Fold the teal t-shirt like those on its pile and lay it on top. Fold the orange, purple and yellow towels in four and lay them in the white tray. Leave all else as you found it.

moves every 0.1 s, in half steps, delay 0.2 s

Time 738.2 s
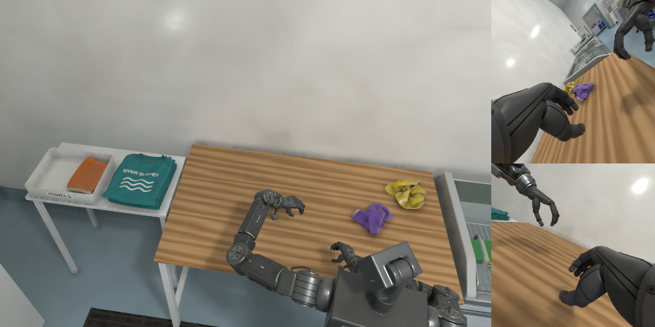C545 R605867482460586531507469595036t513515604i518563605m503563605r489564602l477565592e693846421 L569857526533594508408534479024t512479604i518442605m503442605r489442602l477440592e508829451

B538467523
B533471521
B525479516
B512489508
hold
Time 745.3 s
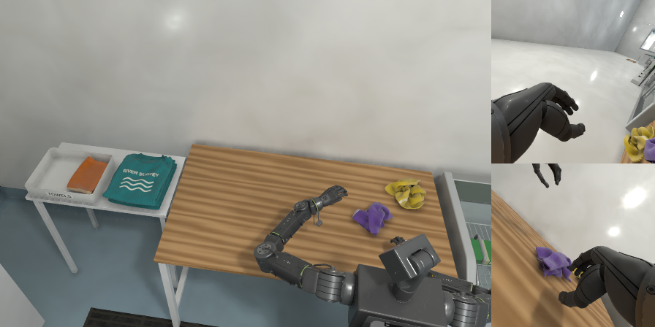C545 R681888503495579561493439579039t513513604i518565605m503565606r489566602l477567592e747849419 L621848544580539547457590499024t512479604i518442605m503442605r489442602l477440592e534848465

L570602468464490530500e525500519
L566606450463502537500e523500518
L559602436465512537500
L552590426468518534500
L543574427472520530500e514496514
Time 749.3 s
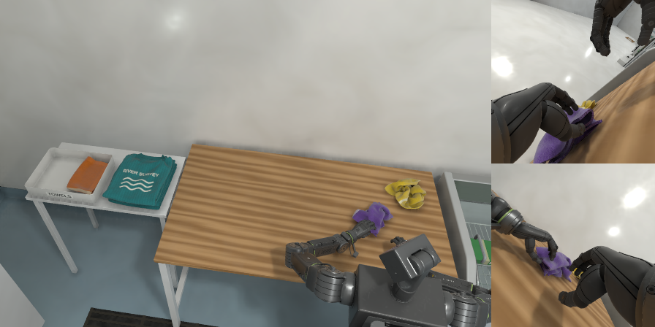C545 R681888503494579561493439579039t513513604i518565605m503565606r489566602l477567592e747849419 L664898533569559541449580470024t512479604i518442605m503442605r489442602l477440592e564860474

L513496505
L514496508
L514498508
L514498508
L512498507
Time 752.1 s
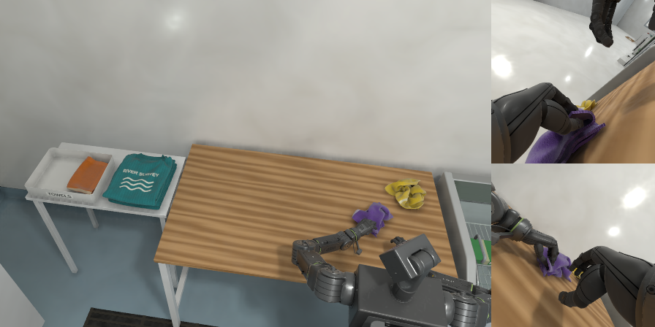C545 R681888503494579561493439579039t513513604i518565605m503565606r489566602l477567592e747849418 L669899537569559541449580470001t512471605i518458605m503457606r489461602l476460592e571859476

hold
Lm498512494
L498494499
L496488498499500502500e494492504
L494482498498500504500e487490505
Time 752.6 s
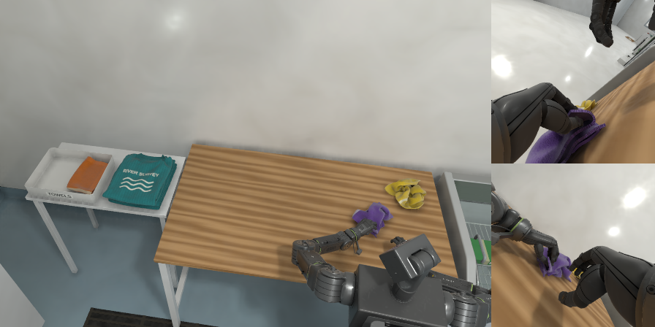C545 R681888503494579561493439579039t513513604i518565605m503565606r489566602l477567592e747849418 L669899537569559541449580470000t513469605i518459605m506457606r489461602l476460592e571859476

L493478497498500504500e483490504
L491478496498500506500t505466482e482494501
L493476497e483494499
L491478496496500505500e483496499
L493478497496500505500e486496498
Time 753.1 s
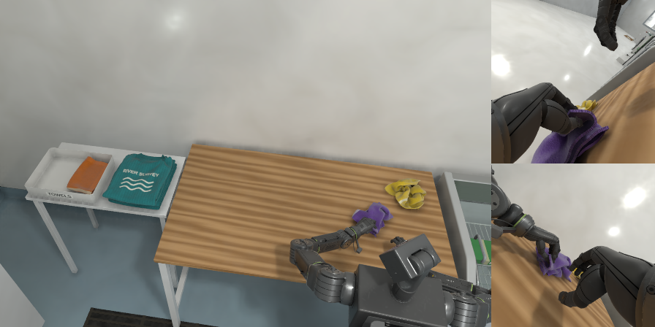C545 R681888503494579561493439579039t513513604i518565605m503565606r489566602l477567592e747849418 L668896537568561541447579469000t512470605i518459605m502457607r489461602l476460592e568858477

L486478496496500505500e481496499
L475478498496500505500
L466478499493500506500
L461478499491502505500
L459478500491502505500
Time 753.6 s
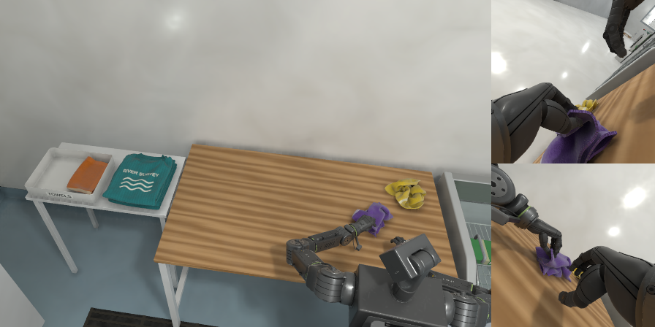C545 R681888503494579561493439579039t513513604i518565605m503565606r489566602l477567592e747849418 L666892537565565539444576467000t512469605i518459605m502457607r489461602l476460592e564857476

L457478499491502505500
L457478499491502505500
L457476499491502505500
L457478499491500505500
L459478500491500505500
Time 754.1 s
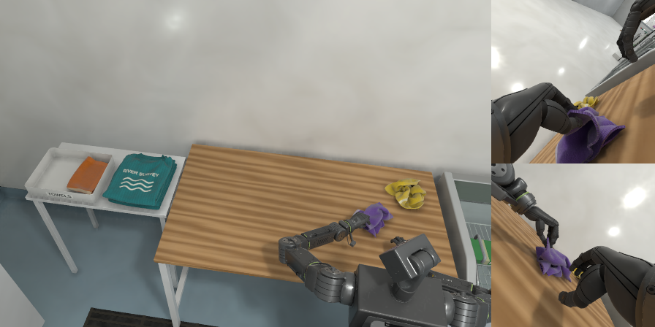C545 R681888503494579561493439579039t513513604i518565605m503565606r489566602l477567592e747849418 L658888537563570534441572463000t512469605i518459605m502457607r489461602l476460592e556853476

L460478498491500505500
L460478498491502505500
L457478499491502505500
L457478499491502505500
L459478500491502505500
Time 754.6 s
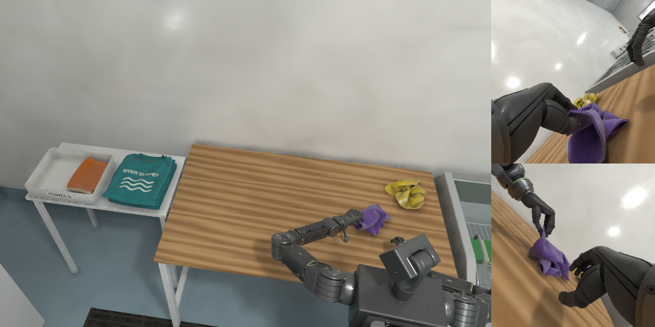C545 R681888503494579561493439579039t513513604i518565605m503565606r489566602l477567592e747849418 L649884537561574530439567459000t512469605i518459605m502457607r489461602l476460592e548846477

L459478500491502507500
L466480499491500505500
L477486499
hold
hold
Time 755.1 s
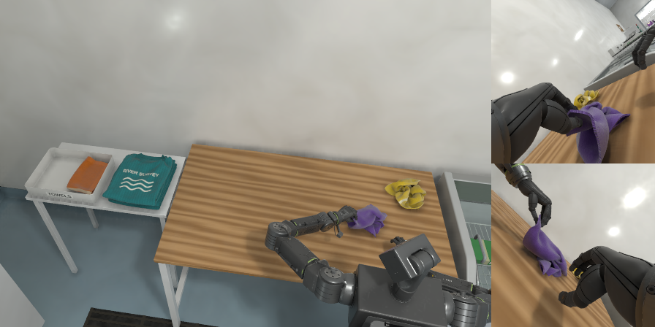C545 R681888503494579561493439579039t513513604i518565605m503565606r489566602l477567592e747849418 L641880538558578525436562456000t512469605i518459605m502457607r489461602l476460592e542833480

hold
hold
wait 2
R497500501502502501500
R488504512504504502500
R479508524506506500500
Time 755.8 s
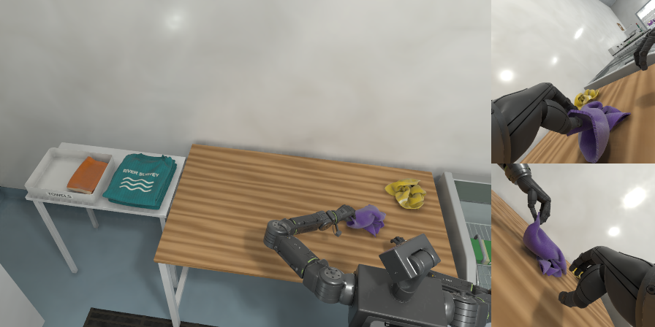C545 R681888503495579561493439579039t513513604i518565605m503565606r489566602l477567592e747849418 L639879538558578524435561455000t512469605i518459605m502457607r489461602l476460592e541831480

R471510533509508499500
R469512539511510500500
R468512541511512500500
R468512541511512500500
R466512540511510500500
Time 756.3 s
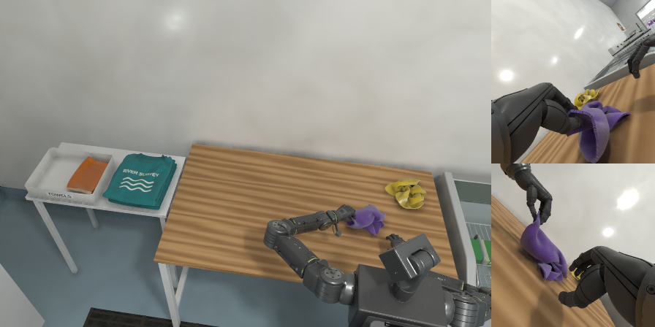C545 R676890510497576565497435576039t513513604i518565605m503565606r489566602l477567592e742854423 L639879538558578524435561455000t512469605i518459605m502457607r489461602l476460592e541831480

R466512540511510500500
R466512540511510500500e448526537
R469512539512510498500
R468512541512510498500
R468512541511512500500
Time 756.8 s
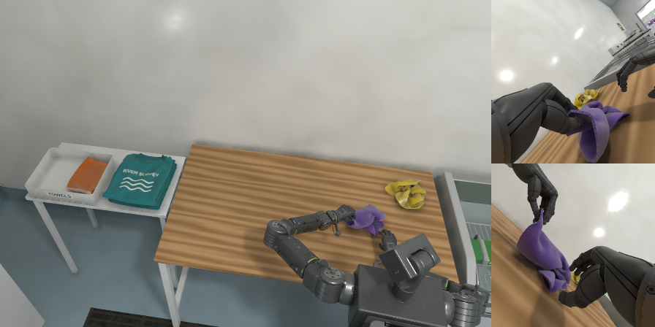C545 R670893519503571571502429571039t513513604i518565605m503565606r489566602l477567592e731861430 L639879538558578524435561455000t512469605i518459605m502457607r489461602l476460592e541831480

R466512540511512500500
R469512537511510500500
R481512531
R494510524
R504510517
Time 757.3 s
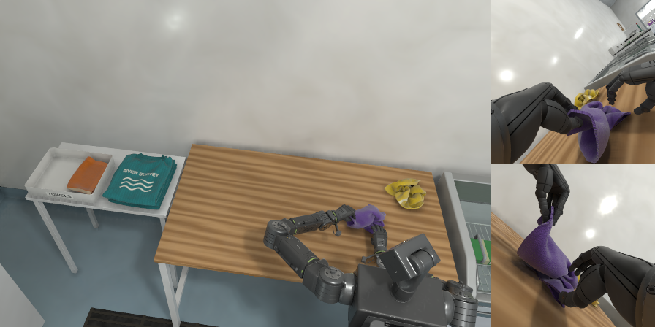C545 R663896527508565576507424565039t513513604i518565605m503565606r489566602l477567592e720866436 L639879538558578524435561455000t512469605i518459605m502457607r489461602l476460592e541831480

R507510514
R507510514
R509512515
R509512515
R510510513
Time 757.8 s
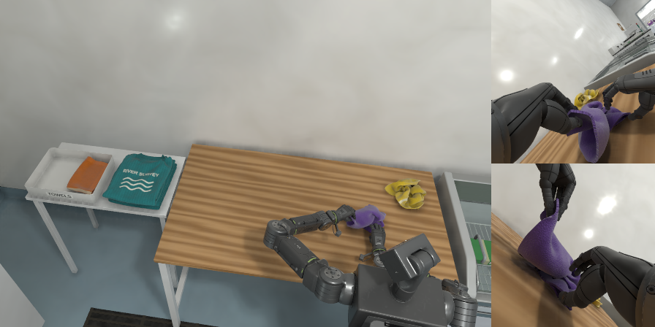C545 R664898531509564576508423564039t513513604i518565605m503565606r489566602l477567592e716867438 L639879538558578524435561455000t512469605i518459605m502457607r489461602l476460592e541831480

R510506513
R511502511e500492511
R511500511
R511498511
R511498509
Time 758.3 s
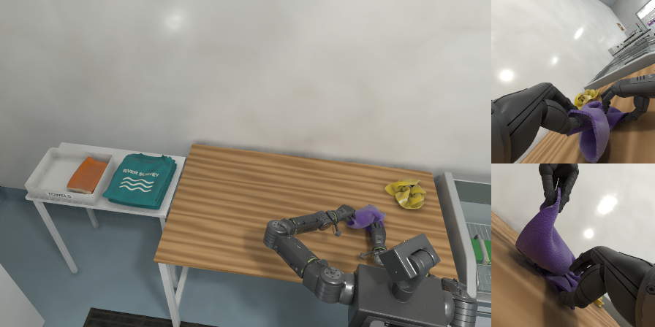C545 R666900534509564576508423564039t513513604i518565605m503565606r489566602l477567592e715866439 L639879538558578524435561455000t512469605i518459605m502457607r489461602l476460592e541831480

R511498509
R513498510
R512498512
R512498512
R511498509
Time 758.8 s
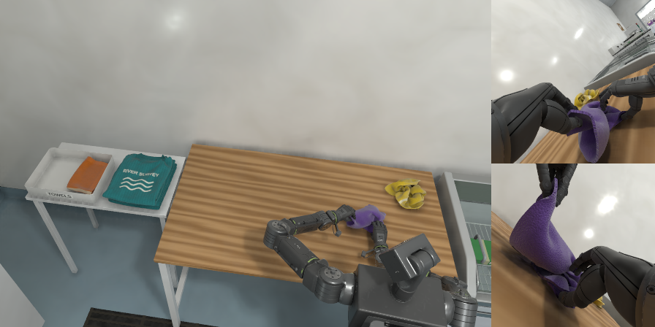C545 R668900537509564576507423564039t513513604i518565605m503565606r489566602l477567592e716865440 L639879538558578524435561455000t512469605i518459605m502457607r489461602l476460592e541831480

R508498506
hold
hold
hold
hold
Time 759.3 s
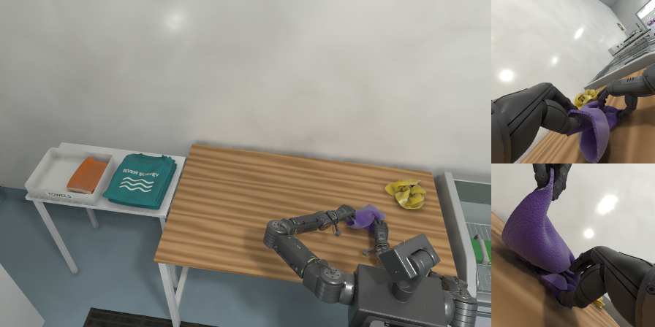C545 R670900539509564576508423564040t513513604i518565605m503565606r489566602l477567592e716864441 L639879538558578524435561455000t512469605i518459605m502457607r489461602l476460592e541831480

R502500496t500505500i500495500m500494500r500495500l500495500
R502502496
R500504494i500495500r500495500l500495500
R500504494t500504500i500495500m500494500r500495500l499495500
R500504494t500503500i500495500m500494500r500495500l499495500
R500504496t500503500i500495500m500494500r500495500l500495500
R502506496t500503500i500495500m500494500r500495500l500495500
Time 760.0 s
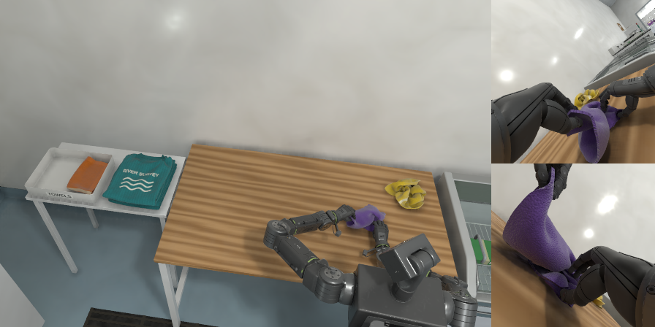C545 R670901538509564576508423564029t513518604i518560605m503559606r489560602l477562592e716865440 L639879538558578524435561455000t512469605i518459605m502457607r489461602l476460592e541831480

R502504496t500504500i500495500m500494500r500495500l500495500
R502504496i500495500m500494500r500495500l500495500
R503502497t500504500i500495500m500494499r500495500l500495500
R503502499t500504500i500494500m500494499r500495500l500495500
R504502500t499504500i500494500m500494500r500495500l500495500
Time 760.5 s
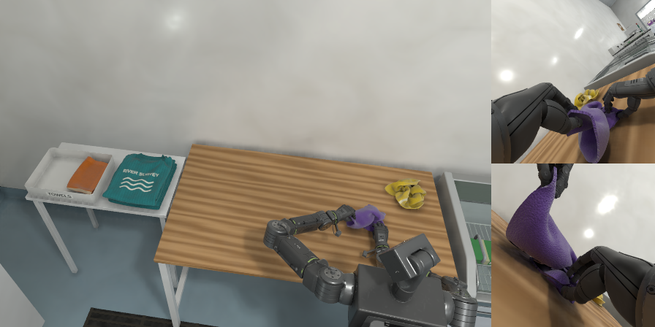C545 R670902538509564576507423564016t513522604i518552605m503549606r489552602l477554592e716865440 L639879538558578524435561455000t512469605i518459605m502457607r489461602l476460592e541831480

R504502500t499504500i500494500r500495500l500495500
R504502500t500505500i500494499m501495500r500495500l500495500
R504502500t500505500i500494499m501494499r500494500l500495500
R504502500t500506500i500494499r500494500l500495500
Rt500507500r500495500l500495500
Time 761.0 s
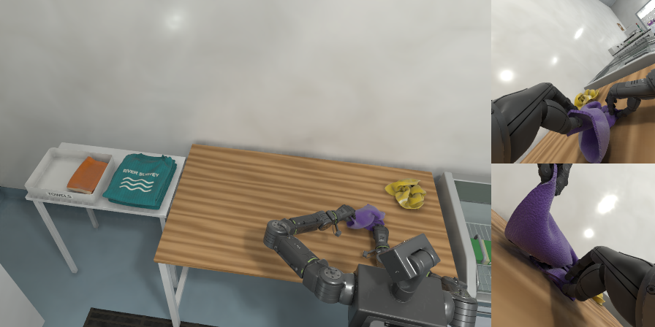C545 R670903538509564576508423564004t513526605i518544606m503543606r489545602l477546592e716865440 L639879538558578524435561455000t512469605i518459605m502457607r489461602l476460592e541831480

Rt500508499
Rt500509499
Rt500510497i499500500
Rt502522492i499494498m501492496
Rt503532484i498487494m501488494
Rt504534481i498485492m501486492
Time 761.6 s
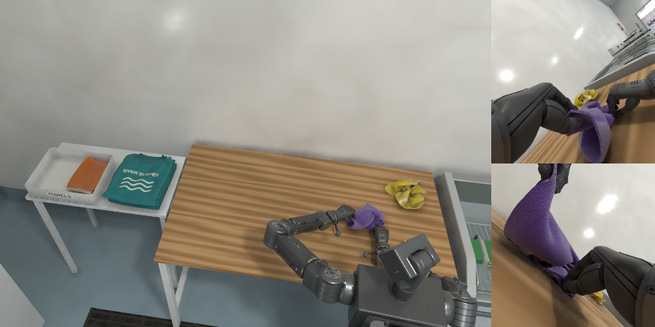C545 R671903538509564576508423564000t513531606i518539604m503542607r489538603l477540592e715865440 L639879538558578524436561455000t512469605i518459605m502457607r489461602l476460592e541831480

Rt504533481i498485492
Ri498485492
hold
R500496496
R500490494
R500486489
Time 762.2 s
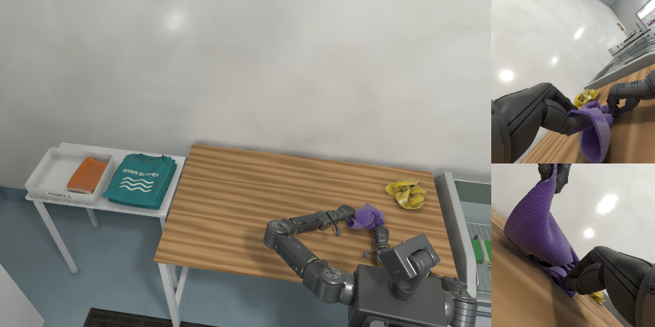C545 R671903538509564576508423564000t512536604i518539605m503542607r489538603l477540592e715865440 L639879538558578524436561455000t512469605i518459605m502457607r489461602l476460592e541831480

R501482487
R502480486
R502480486
R502480486
R499480487
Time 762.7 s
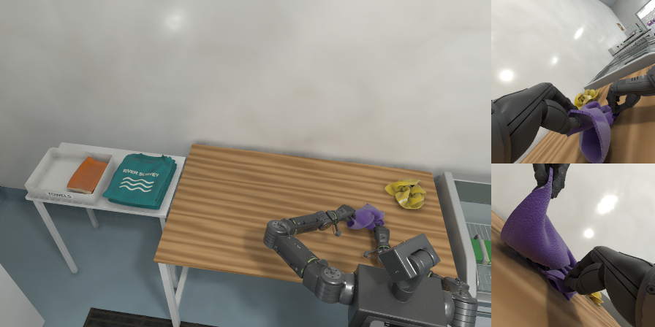C545 R671901537509564576508423564000t512536604i518539605m503542607r489538603l477540592e717865439 L639879538558578524436561455000t512469605i518459605m502457607r489461602l476460592e541831480

R501484487
Re505494504
hold
hold
hold
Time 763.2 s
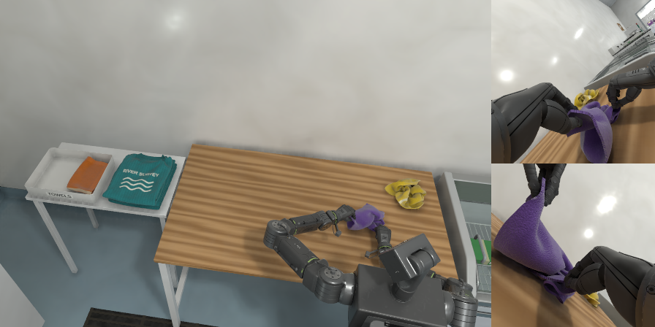C545 R671897534509564576508423564000t512536604i518539605m503542607r489538603l477540592e720864438 L639879538558578524436561455000t512469605i518459605m502457607r489461602l476460592e541831480

hold
R502480494497496503500 L497488492498496504500
R506460492493490506500 L489474489498492506500
R507446488489486506500 L479466489496488509500
R506442485488484508500 L472460490496486509500
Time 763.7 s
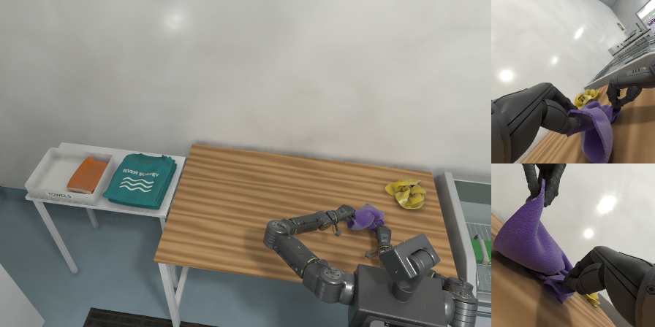C545 R671897534508565576508424564000t512536604i518539605m503542607r489538603l477540592e720863438 L639879538557578524436561454000t512469605i518459605m502457607r489461602l476460592e541832479

R506440485488484508500 L468460493495482511500
R508440486488484508500e546456500 L471460497494482508500
R508440486488484508500e545452501 L472460495494482508500
R506440485488484508500 L474460496496484509500
R506440485487484510500 L474460494496484509500
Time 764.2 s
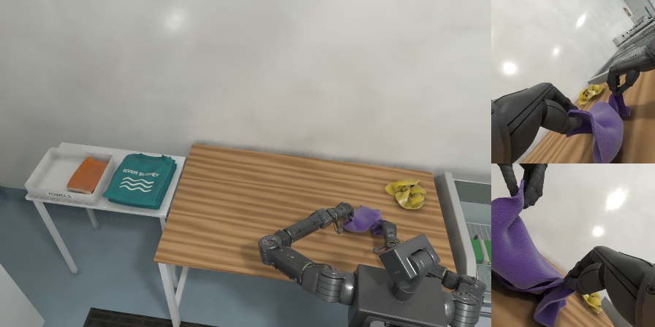C545 R672886532497571571505430571000t512536604i518539605m503542607r489538603l477540592e730857437 L634872536550583526436555446000t512469605i518459605m502457607r489461602l476460592e536845470

R506440485487484510500 L475460492496484509500
R507440488488484508500 L475460492494484508500
R507440488488484508500 L475460492494484508500
R507440488488484508500 L475460492494484508500
R506440485488484508500e530438500 L475460492494486508500
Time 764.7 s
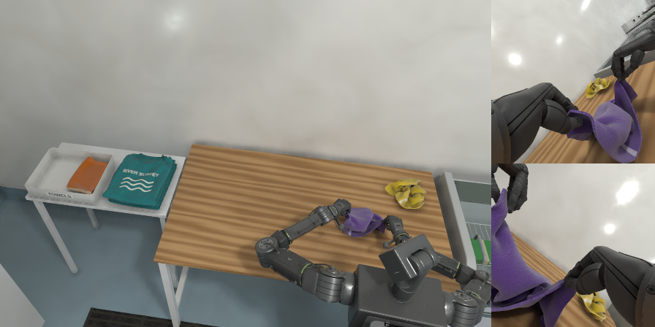C545 R673874529485576563500436577000t512536604i518539605m503542607r489538603l477540592e738847436 L628865535541587528440549437000t512469605i518459605m502457607r489461602l476460592e533844468

R503442482488486508500 L473458487493490506500
R502444479488488508500 L471456481491494501500
R499446476489488506500 L468454478491498496500
R499446476491490507500 L468454478489500495500
R499446476491490507500 L468454478488500493500
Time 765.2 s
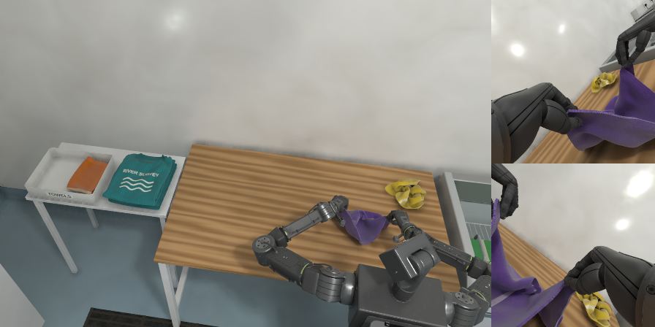C545 R673863526475580554496443582000t512536604i518539605m503542607r489538603l477540592e744836436 L623857534535590527444543430000t512469605i518459605m502457607r489461602l476460592e530840467

R499446476491490507500 L468454478488500493500
R499446476491490507500 L468454478488500493500
R497444475491490507500 L468454478490500494500
R497444475491490507500t505531483 L468454478489500495500
R499446476491490507500 L469456476487500495500
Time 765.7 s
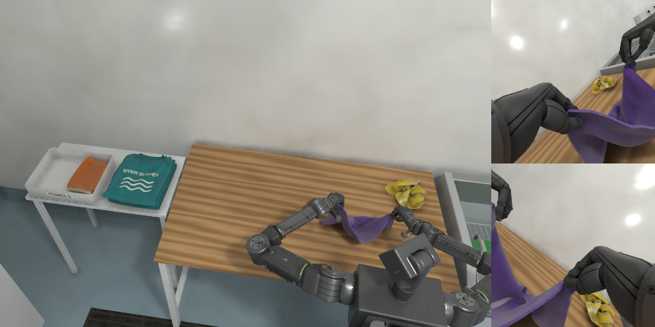C545 R673852522468582546492449585000t512536604i518539605m503542607r489538603l477540592e748827434 L616847529539590520446540426000t512469605i518459605m502457607r489461602l476460592e524833464

R499446476491490507500 L469456476488502493500
R499446476491490507500e511452489 L468454478488502493500
R497446475491490507500 L466454477488500493500
R497446475489490506500 L466454477490500494500
R497446475489490506500 L467454475490500494500
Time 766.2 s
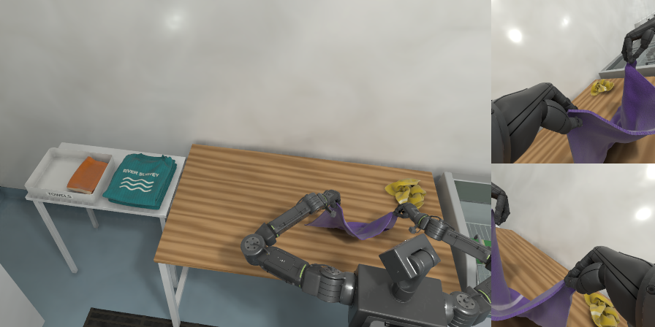C545 R672841517461584538488454588000t511537604i518539605m503542607r489538603l477540592e751818431 L610838525543589513447537423000t512469605i518459605m502457606r489461602l476460592e519827460

R497446475491490507500 L469454476490500494500
R499446476491490507500 L469454476488500493500
R499448476491490507500 L470458479488500493500
R501462483 L478468484
R500478489
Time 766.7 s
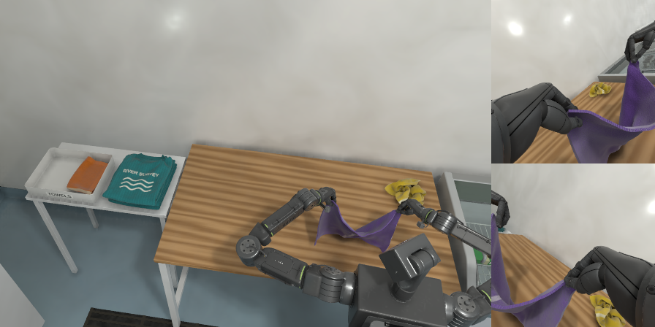C545 R672830512455584529484460590000t511537604i518539605m503543607r489538603l477540592e753810429 L603829520548588506449533420000t512469605i518459605m502457606r489461602l476460592e514821454

hold
hold
hold
hold
hold
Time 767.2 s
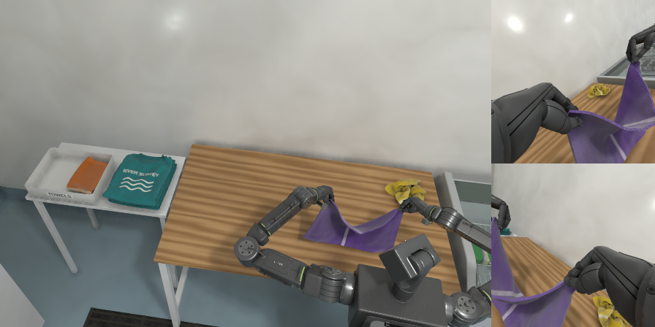C545 R672826510452584525482462591000t511537604i518539605m503543607r489538603l477540592e753807428 L601826519549587503450531419000t512469605i518459605m502457606r489461602l476460592e513819452

hold
hold
hold
hold
hold
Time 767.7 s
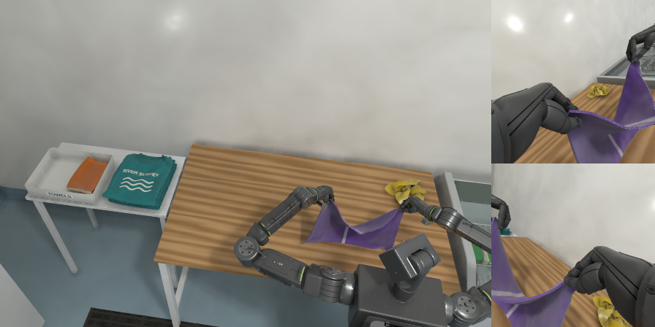C545 R672826510452584526482462591000t511537604i518539605m503543607r489538603l477540592e753807428 L601826519549587503450531419000t512469605i518459605m502457606r489461602l476460592e513819452

hold
hold
hold
hold
hold
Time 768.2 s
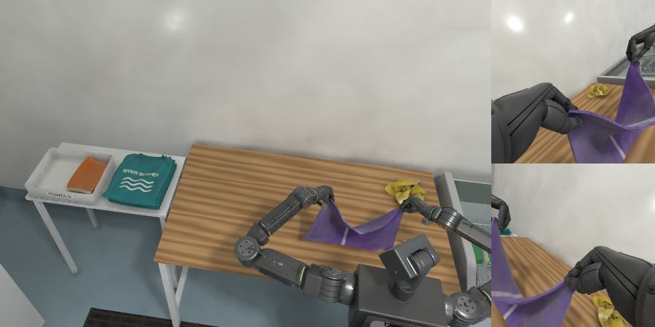C545 R672826510452584525482462591000t511537604i518539605m503543607r489538603l477540592e753807428 L601826519549587503450531419000t512469605i518459605m502457606r489461602l476460592e513819452

hold
hold
hold
hold
hold
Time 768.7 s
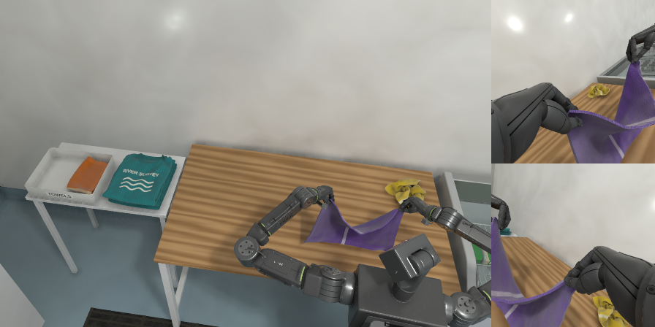C545 R672826510452584526482462591000t511537604i518539605m503543607r489538603l477540592e753807428 L601826519549587503450531419000t512469605i518459605m502457606r489461602l476460592e513819452

hold
hold
hold
hold
hold
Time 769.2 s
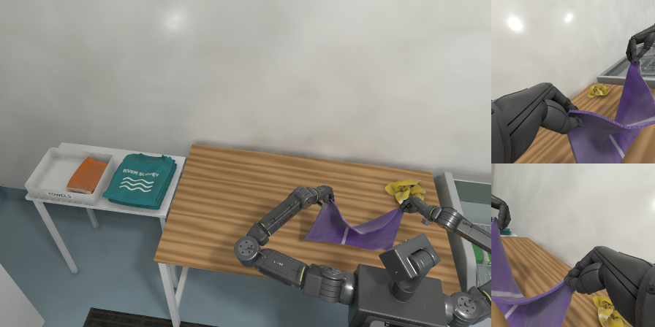C545 R672826510452584526482462591000t511537604i518539605m503543607r489538603l477540592e753807428 L601826519549587503450531419000t512469605i518459605m502457606r489461602l476460592e513819452

hold
hold
hold
hold
hold
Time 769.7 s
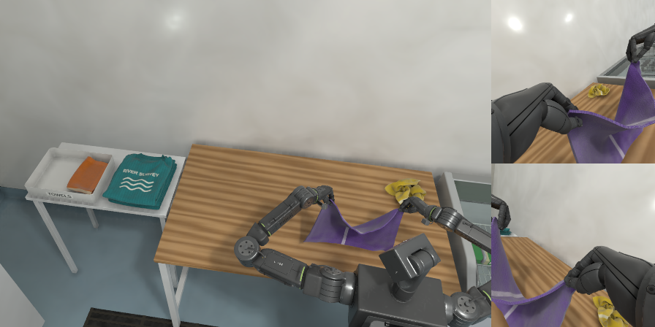C545 R672826510452584526482462591000t511537604i518539605m503543607r489538603l477540592e753807428 L601826519549587503450531419000t512469605i518459605m502457606r489461602l476460592e513819452

hold
hold
hold
hold
hold
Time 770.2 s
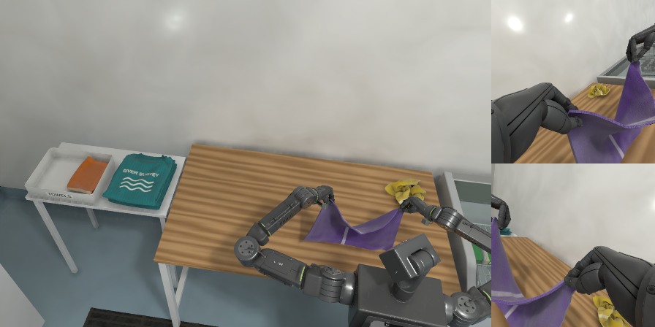C545 R672826510452584526482462591000t511537604i518539605m503543607r489538603l477540592e753807428 L601826519549587503450531419000t512469605i518459605m502457606r489461602l476460592e513819452

hold
hold
hold
hold
hold
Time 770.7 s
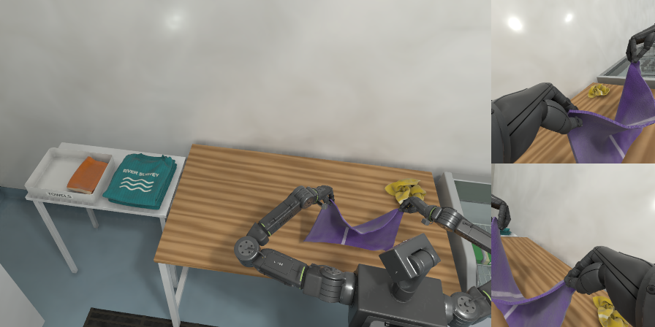C545 R672826510452584526482462591000t511537604i518539605m503543607r489538603l477540592e753807428 L601826519549587503450531419000t512469605i518459605m502457606r489461602l476460592e513819452

hold
hold
hold
hold
hold
